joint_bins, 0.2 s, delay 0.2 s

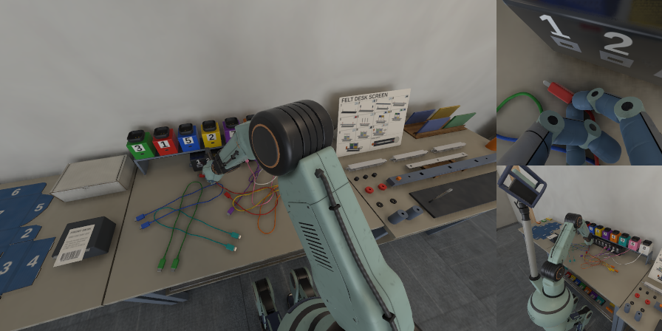R joints -19 35 98 -91 -10 -147, 582 267 17, 47 39 -79, -7 -88 -48, 12, tips 0 28 102, 6 -2 142, -8 -1 143. Torso joints 146. Base. Camera 60 192 644, 64 -16 -75, -24 -97 0

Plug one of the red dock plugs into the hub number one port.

124 125 127 108 129 151 30 128 128 128 128 128 128 128 128 128 128 128 128 128
